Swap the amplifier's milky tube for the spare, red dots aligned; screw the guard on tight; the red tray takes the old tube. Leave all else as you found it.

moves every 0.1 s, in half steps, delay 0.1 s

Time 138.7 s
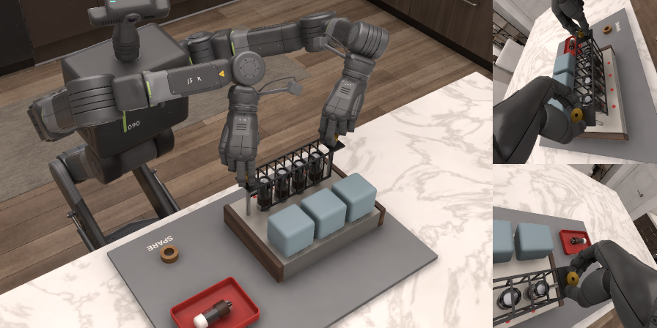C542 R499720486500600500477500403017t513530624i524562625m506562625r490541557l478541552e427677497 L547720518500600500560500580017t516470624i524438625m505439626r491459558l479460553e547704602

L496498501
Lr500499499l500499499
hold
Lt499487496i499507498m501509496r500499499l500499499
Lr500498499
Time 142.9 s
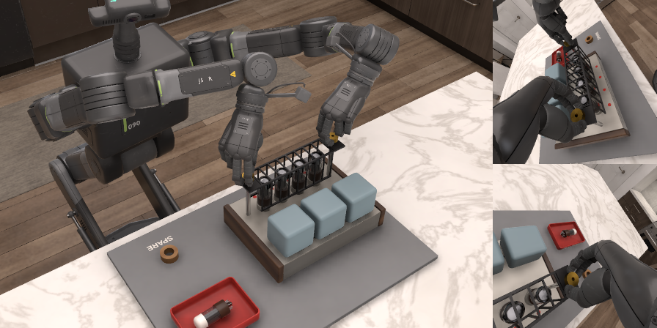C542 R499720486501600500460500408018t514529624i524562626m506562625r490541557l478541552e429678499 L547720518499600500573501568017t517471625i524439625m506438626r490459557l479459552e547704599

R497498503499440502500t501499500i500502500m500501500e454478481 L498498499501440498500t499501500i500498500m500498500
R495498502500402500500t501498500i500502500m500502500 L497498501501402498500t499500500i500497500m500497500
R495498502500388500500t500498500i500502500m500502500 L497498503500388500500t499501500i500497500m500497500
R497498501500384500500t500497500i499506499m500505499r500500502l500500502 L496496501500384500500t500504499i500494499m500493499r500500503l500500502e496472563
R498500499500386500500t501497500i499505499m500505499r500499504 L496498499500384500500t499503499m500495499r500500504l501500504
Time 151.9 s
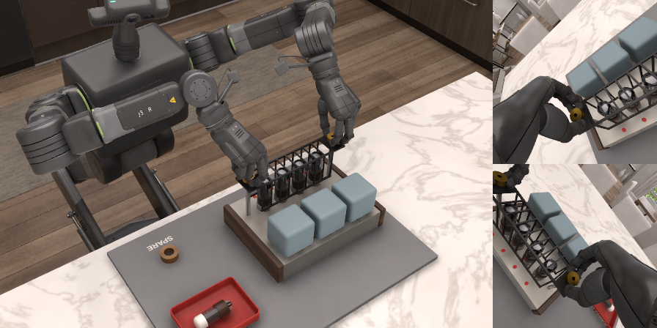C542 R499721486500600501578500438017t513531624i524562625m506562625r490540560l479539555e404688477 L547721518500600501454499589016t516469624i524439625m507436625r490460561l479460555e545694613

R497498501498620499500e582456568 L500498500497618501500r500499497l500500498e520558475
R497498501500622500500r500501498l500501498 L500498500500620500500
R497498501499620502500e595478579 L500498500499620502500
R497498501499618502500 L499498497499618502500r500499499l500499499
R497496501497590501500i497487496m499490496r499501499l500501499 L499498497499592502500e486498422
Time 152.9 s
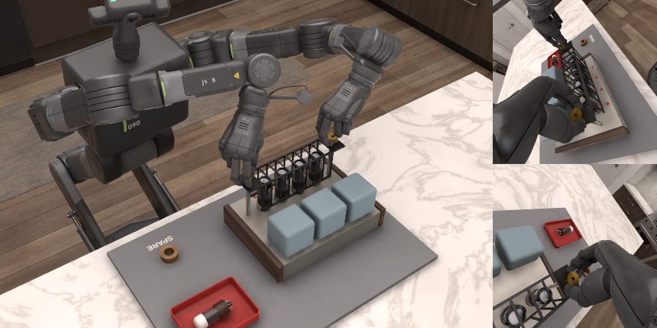C542 R499721486501600499458500409017t515530624i524563626m506562625r490542556l478541551e431679500 L547721518500600500575500566016t517469624i524439625m506437625r490458556l478459551e546704597

Rt500504499i500497499m500498499r500499500 Lt499495499i499503499m500502499
R497498501500494500500t499500500i500501500m500501500l500499500 L496498499500494500500t500501500i500499500m500499500
R497498501500460500500t500499500m500501500r500499500e468482488 L498498499501458498500t500501500i500499500m500499500
R496498499500418500500t500498500i499502500m500501500e433474467 L498496499501418498500t500501500i500498500m500498500
R494496500500390500500t500498500i500502500m500502500 L496496501500390500500t500501500i500498500m500497500
R495496502500382500500t500495500i500506500m500505500r500500502l501500501 L496496501500382500500t500504500i500494500m500495500r500501502l500501501e499474572
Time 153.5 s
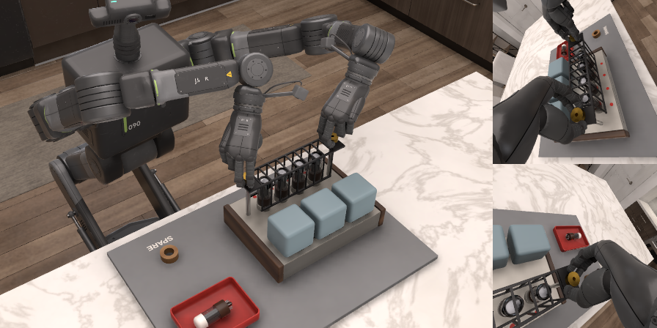C542 R499721486500600500483500401021t515528624i524565626m506564625r490541556l478541551e425676497 L547721518501600501555499583021t517472624i524436626m506435625r490458556l478459551e548704604

R496496501500382500500t500496500i500504500m500506500r500500504l501498503 L496496499500380500500t499505500i500494500m500497501
R496498499500382500500t500498500m500503500r500499503l501499505 L496496499498382499500t499503500i500496500r500501506l500501504
R496498499500384500500r500499506 L496496499497382501500t499501500r500501504
R498500499502382501500l500500502 L497496501500380500500t499500500i499500500l501501506e477446477
R498498499502380501500m501500500r500500504l500500502 L498496499500378500500r500500502l501501504
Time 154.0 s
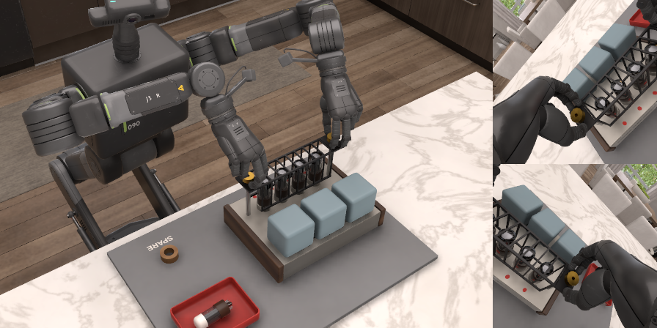C542 R499720487500600499574500433030t515524624i524570626m506570625r490540561l479540556e405684480 L547721518500600500460500592031t516476624i524430625m506431626r490459561l478460554e546696614

R497498497501384498500t500501500i500497500m501498500r500500503l500499503 L498496499500382500500t499499500i500502500m500502500r500500504l501501504
R497498497501384498500t500505500i500494500m500495500 L497498501500384500500t500496500i500505500m500506500r500500504e460450422
R498500499500390500500i500494500m500495500 L497496501501388498500t500496500i500505500
R499498502500420500500t500504500i500493500m500495500 L496496501501420498500t500496500i500506500m500506500
R499498504500460500500t500504500i500498499m500495500 L497498501500460500500t500496500i500506500m500506500
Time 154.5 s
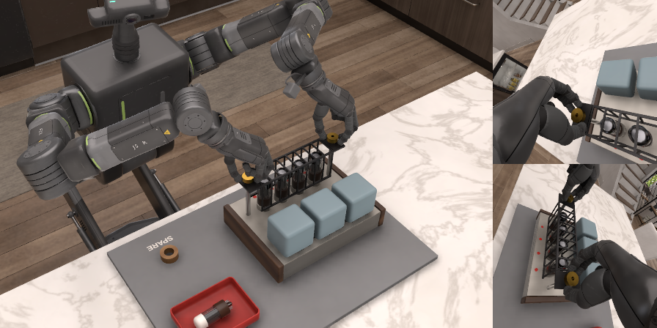C542 R499720486500600500597500525022t515528624i524565626m506565625r490540566l478539559e404701472 L547720518500600500401500517023t515473624i524434626m506436626r490460566l479461560e538684599

Rt500499500i500499499m500497500 Lt500496500i500506500m500501499
R497498503498502499500t501507498i499493498m500497498r500500499 L496498505502502501500t500501500i500506500
R495498502500536500500t502514496i499490498m500494497r500500497l501501498 L495498502502536501500t500493498i499503498m500506497
R496498501500576500500t502519494i498489497m500492496l501501497 L495498502502576501500t500485496i498507497m500511497r500500497l500500498e528520559
R495498502500606500500t502516495m499493497r500500497 L497498503499606502500t501477492i498511495m499514495l501500497
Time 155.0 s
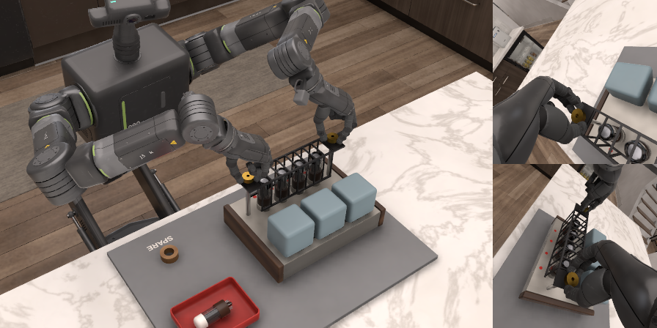C542 R499720486500600500594500535018t514529624i524563626m506563625r490540565l479539559e406702472 L547720517500600500400500507019t516472624i524439626m506437625r490460566l479461560e537683597

R497498503498614499500t503518494i498488496m499491496r500500497l501500498 L497498503500614500500r500500497
R497498501500618500500t504520493i498487495m499490495r500500497l500500498 L497498503500618500500i498512496r500500497l501499497e535554568
R497498501500622500500t505520493r500500497l500500498 L497498503500622500500
R497498501498622499500i497487496m500490496r500500497l500500498e552432557 L497498503499622502500r500500497l500500498
R497498501498618499500l500501498 L499498502499618502500t499480493r500499497l500500498
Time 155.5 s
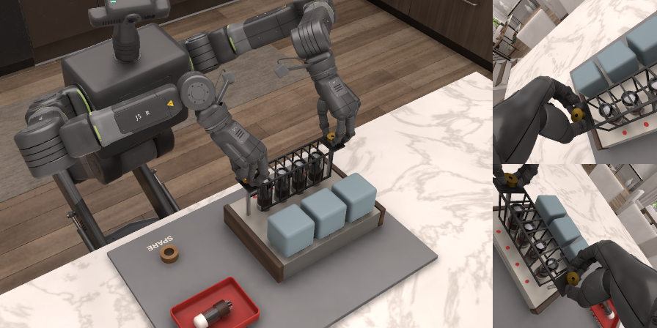C542 R499721486500600501583501444016t514531624i525562625m506562625r490540560l479540554e404688477 L547720517500600501448499585016t517469624i524439625m506438626r490460561l479460555e545694613

R496498501498618499500r500501498l500501498e579454569 L499498502497616501500
R496498501500618500500 L497498501497618501500r500499497l500499498
R497498501499616502500e591478578 L497498501499616502500e501520432
R498498499499614502500t503513496i498489497m500494498r499501499l500501499 L498498499500616500500
R496498501499590502500t502507499i499495499m500497499r500500499 L497498501500592500500t499489497i499506498m500507498
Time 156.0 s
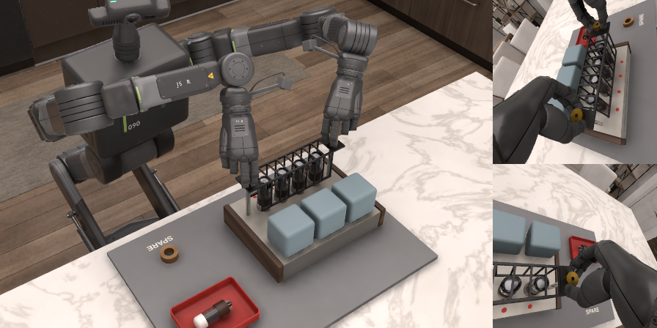C542 R499721486501600500498500400017t515531624i524563626m506562625r491541558l478541552e422678493 L547720518500600500542500591016t517470624i524439625m505438626r490459557l478460552e548704607

R496498501500550500500t500501500i500501500m500500499r500499500l500500501 L497498501499552502500t500499500i500499500m500501500r500500501l500500501
R496498501500492500500t500500499m500501500r500500501l500499501 L497498501500494500500t500501500m500499500
R497498501500438500500t500500499i500502500m500502500r500500501e451478478 L497498501501440498500t500501500i500499500m500498500e510494555
R496498501500402500500t500499500i500502500m500502500 L497498501501402498500t500501500i500498500m500498500
R496498501500388500500t500498500i500503500m500503500 L497498501500386500500t500502500i500497500m500498500
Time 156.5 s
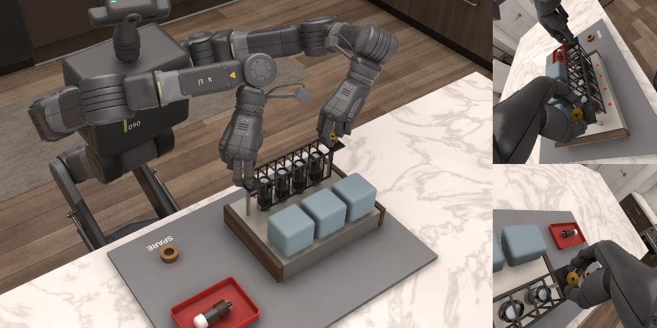C542 R499721486500600500474500403021t515528624i524565626m506564625r490541558l478541552e427677498 L547720518501600500563500578020t517472624i524437626m506436626r490459558l478460553e547704602

R496498501500384500500t500495501i500505500m500505500r500500502l501500502 L496498499499382502500t499505500i499493500m500494499r500500502l501501502e496474563
R498498499501384498500t501497500i500504499r500500504l500500502 L496498499498384499500t499503500i499493499r500502503l501501504
R498498499501384498500i500502499m500502500l501499505 L496496499498384499500t499502500i499496499m501497499r500501506
R496498499501382498500 L496496501498382499500i500499500l500500504
R496498501500380500500r500500502l501499504e454568445 L498496499500380500500t499500500i500501500r500499503l500500502e472442464
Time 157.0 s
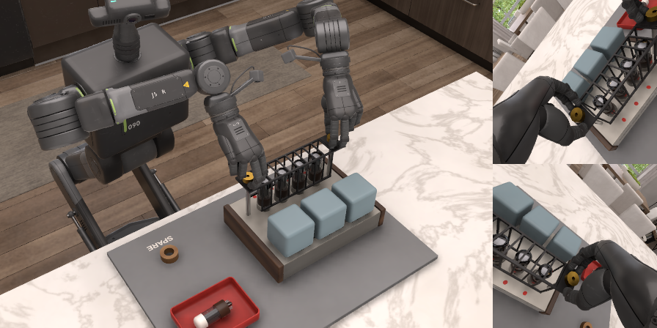C542 R499721487500600500565500424030t515525624i524570625m507569625r490540561l478540555e407682482 L547721518500600501472500596031t516475624i524429625m506430625r490460562l479461556e546697615

R498498499500380500500r500500502l500500502 L498498499500380500500m500501500r500500502l500500502
R498498499501384498500t500503500i500497500m500496500r500500504l500500502 L498496499500382500500t499496500i500503500m500504500
R498500499503386499500i500496500m500495500 L497498501500384500500t500495500i500504500m500505500r500500501e458452417
R498498499500398500500i500496500m500495500 L497498501500396500500i500504500m500505500
R499498502500436500500t500503500i500496500m500495500 L496496501501436498500t500499500i500504500m500505500
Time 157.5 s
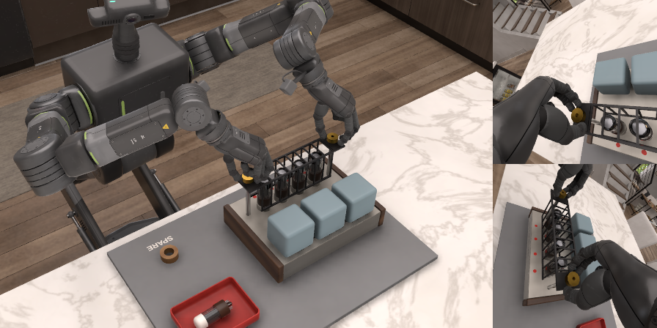C542 R499721486500600500599500514025t515527624i524567625m507566625r490540566l479539560e403699472 L547721518500600500404500527025t515473624i524432625m506433625r490460566l479461559e539684602

R499498504i500496500m499500500 L497498503502474501500t500501500i500504500m500505500
Rt500503501i499500500m500501500 Lt500501500i500504500m500501500
R497498503500514500500t500501500i499499500m500498499 L497498503502514501500i500504500m500499500
R497498501500552500500t501509498i499495499m500493498r500500498l500500498 L496498501500552500500t500498500i500501500m500502499
R497500501500588500500t502518494i499490497m500489496r500500497 L496500501500590500500t501490498i499504499m499506498r500500499l500500499e533528567
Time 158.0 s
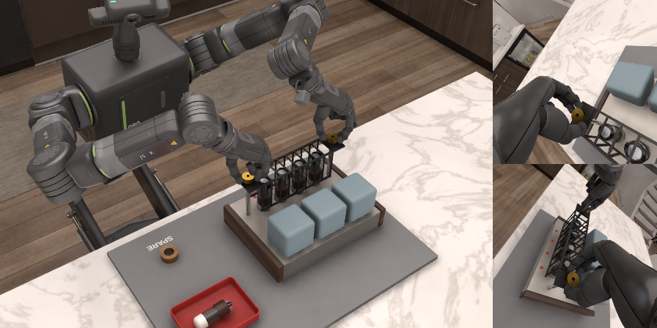C542 R499721486500600500592500539021t515529625i524565625m506565625r490540566l479539560e406702472 L547720518500600500400500502022t515473625i524437626m507436626r490460566l479461559e536682596

R497498503498608499500t503521493i499489497m499489496l501500497 L497498503499610502500t501487497i499505498m499508497r500500497l501500497
R497498503498616499500r500500497 L497498503500616500500t501487497i499506498
R499498504500618500500t504520493i498488496m499488495r500500497l501501497e515428540 L497498501500618500500t500487496i499508497m500508497r500500497l501499497e534556559
R497498501500622500500 L497498501500620500500t500485495i499509497m500509497r500500497
R497498501500620500500r499500497l500500498 L497498501499620502500t500482494i498510497m500510496r500500497l500500498
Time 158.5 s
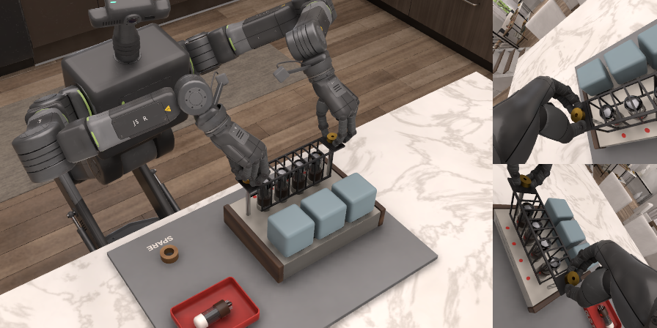C542 R499721486500600500589500455017t514531624i524563625m505562625r491540562l479540556e402690476 L547721518500600501438500578018t516470624i524437625m506438625r490460563l479460556e544692612

R497498501498618499500m500489496l500500498e575452563 L497498501499616502500t501479493i498511496m500511495r500500497l500500498
R497498501498618499500t503521493r500501497l500500498 L497498501499618502500i498512496r500500497l500500498e516552463
R497498501499620502500 L497498501500620500500l500499498
R497498501499620502500r500501498l500501498e593480585 L496498501498620499500t500480493r500499498l500499498
R496498501499610502500e589504571 L496498501498608499500e486500414
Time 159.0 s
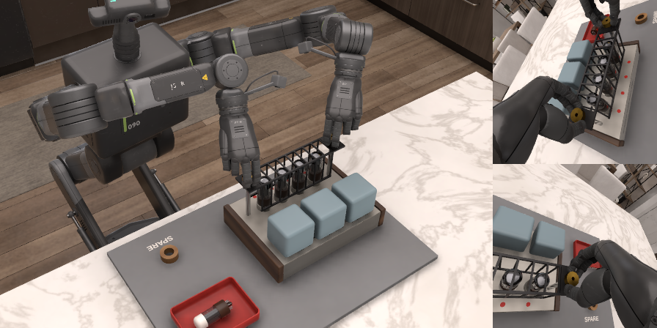C542 R499721486501600500509500400017t515530624i524563625m506561625r490541558l479540553e419678491 L547721518500600501533499595017t516470624i524437625m506438625r491460558l479460553e548704608

R496496501498570499500 L496496501498570499500
R496498501500530500500r499501499l500501499 L496496501500532500500t500483495i499509497m500509497r499499499l500499499
Lt500485495m500508497
Lt500486496i499508498m500507498r499499499
Rt504522492r500501499 Lt500485496m500508497r500498499
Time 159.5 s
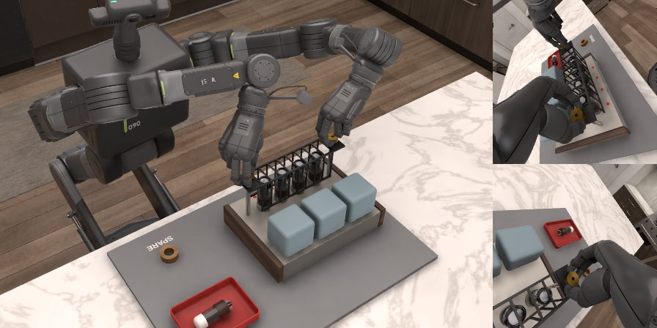C542 R499721486500600499458500409017t515530624i524562625m506561625r490542556l478542551e431679500 L547721518499600500576501566018t515470624i524438625m506438625r490459556l478458551e546704597

Lt500486496
hold
R494498500 Li499507498
hold
hold
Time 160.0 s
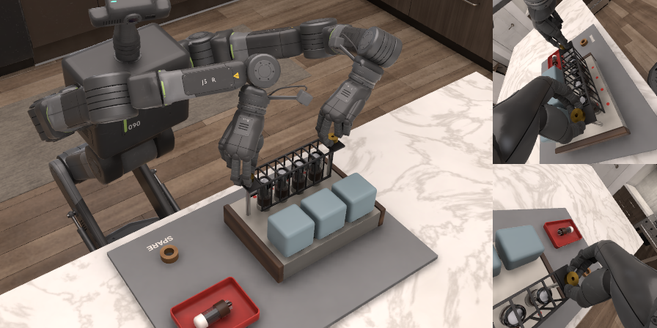C542 R499721486500600499459500409017t515530624i524563625m506561625r490543555l478542551e431679500 L547721518500600500575500566018t514471624i524438625m507438625r490457556l478458551e546704597

Lt501483494i498508497m499509496
Lt502481494i498509497m499510496
Lt502483495i498508497m499509496
R496498499500502500500t501511497i499494498m500495498 Lt501492498i499504499m500504498
Rt499500500i500499500m500499500 Lt500501500i501500500m501500500
R496496501500478500500t500499500i500501500m500501500e484488496 L497496501501478498500i501499500m501499500
R496496501500436500500t500499500i500502500m500502500e449476477 L497496501501436498500t500501500i500499500m500499500
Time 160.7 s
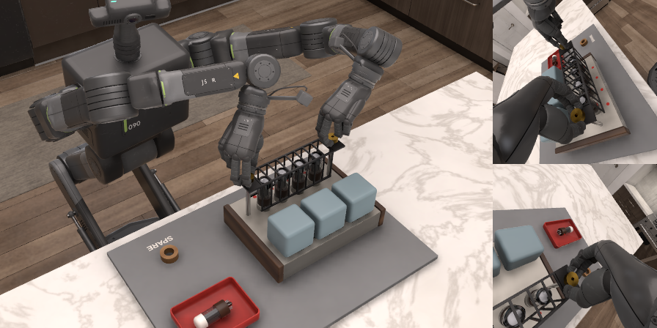C542 R499721486500600500458500409018t516528624i524563625m506561625r490543555l478542551e431679500 L547721518500600500575500566019t515472624i524437625m506437625r490457556l478458551e546704597

R496496501500402500500t500499500i500503500m500503500 L497496501501400498500t500501500i500498500m500498500
R495496502500386500500t500498500i500503500m500503500 L496496501500386500500t500502500i500497500m500498500e504484582
R497498501500384500500t500497500i500503500m500503500 L496498499498384499500i500497500m500498499
R498498499501384498500t500499500i500501500 L496498499498384499500
R498498499501408498500t499506500i500495500m501495500r500497511l501497509 L496498499498406499500t501495500i499505500m499505500r500503510l501503509
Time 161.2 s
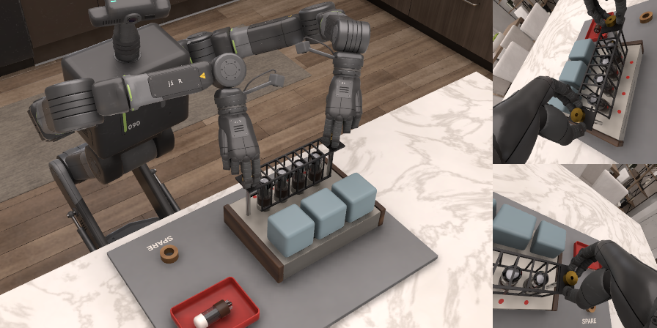C542 R498721486500600499533500406025t516526624i524567625m506565625r490543555l478542551e413677489 L547720518500600501509499600025t514474624i524434625m507434626r490457556l478458551e548701613

Rt499506500i500495500m500495500 Lm499505500
R497498501500490500500t500505500i499500500m500495500r500499508 L497498501500488500500t501495500i500506500m500505500
Rt500504499i499497499m500498499 L499498504500504500500t501500500i500506500m500500499e499498502
R499498504500516500500t501513496i499492498m500494497r500501498l500501499 L499498504500518500500t500497499i500502499m500503499e499498502
R497498501500542500500t502520494i499489497m500491496r500500497l501500497 L497498501500542500500t501486496i498507497m500508497r500500499l500500498
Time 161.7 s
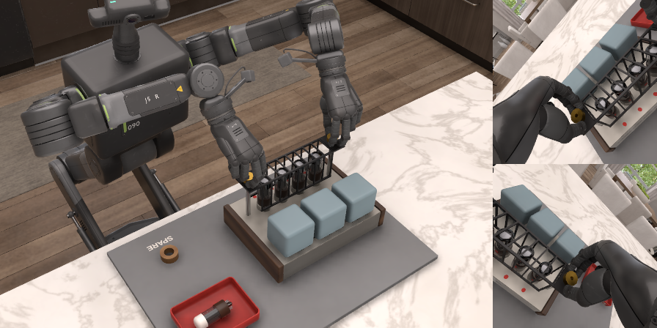C542 R498720486500600499567499426020t515529625i524566625m506562626r490540566l479539560e406682481 L547720517500600500469500595020t515472625i524438626m506436626r490460565l479461560e546697615

R497498501500568500500t502518494r500500497l501500497 L497498501500566500500t502477492i498511495m499512495r500500497
R499498502500584500500t502518494i498489497m499491496r500500497l501500497e561474550 L499496502499582502500t502476492i498512496m499512495l501500497
R499498502500592500500t503519494m499491496r500500497 L499496502500592500500t500481494i498510497m500510496r500500497
R498498499500594500500t504521492i497488496m500489495r500500497l500500498 L497496501500594500500t500479492i498511496m500511495r500500497l501499497
R496498499500590500500t505524491i497487496m500488495r500500497l500500498e570492559 L498496499500590500500t500477491i497513495m500513494
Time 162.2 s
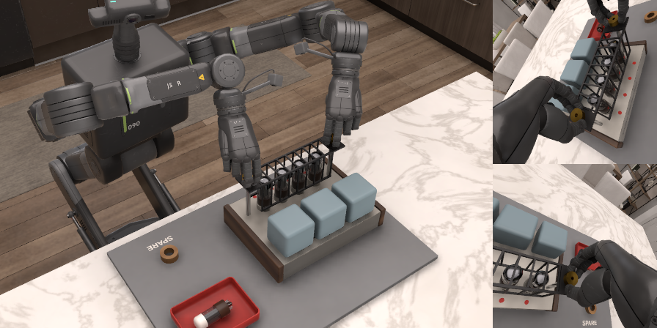C542 R499721486500600500518500402016t514531624i525563625m506561625r490540561l479539555e417677491 L547721518500600500524500597016t517469624i524439625m506437625r490460562l479461557e548702611

R496498499500584500500t505526490l500500498 L498496499500586500500t500475491i497514495r500500497l500500498
R496496499500566500500t503515496i499493498m500494498r500500499l500500499 L498496499500566500500t500486496i499508498m500507497r500500499
R496498499500536500500t500502500i500499500m500500499r500500501l500500501e535522510 L498496499500536500500t500499500i501501500m500501500r500500501l500500501
R496498499500494500500t500499500i500501500m500501500e497500497 L496496499500494500500t500501500i500499500m500499500e500494506
R496498499500440500500t500499500i500502500m500502500e451474482 L496498501501442498500t499501500i500498500m500498500e510492555
